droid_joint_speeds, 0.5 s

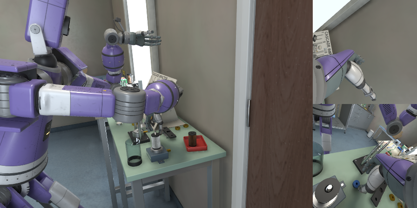R joints 105 -2 -90 61 116 -74 -77, 440 155 77, -1 0 -100, -69 72 1, 46, tips 15 16 124, 24 77 125, 6 77 125, -10 40 66. L joints 67 48 23 132 35 -98 123, 483 400 498, 94 -33 3, -32 -90 28, 96, tips 15 12 123, 21 -106 124, 4 -106 125, -13 -107 122. Torso joints 422. Base. Camera 442 -757 473, 1 96 -28, 100 -4 -8

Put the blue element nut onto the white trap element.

[-0.07, -0.11, 0.00, -0.22, -0.01, -0.14, -0.29, 0.52, 0.000, 0.000, 0.000, 0.000, 0.000, 0.000, 0.000, 0.000, 0.000, 0.000, 0.000, 0.000, 0.00, 0.00, 0.00, 0.00, 0.00, 0.00, 0.00, 0.00, 0.000, 0.000, 0.000, 0.000, 0.000, 0.000, 0.000, 0.000, 0.000, 0.000, 0.000, 0.000, 0.000, 0.000, 0.000, 0.000]
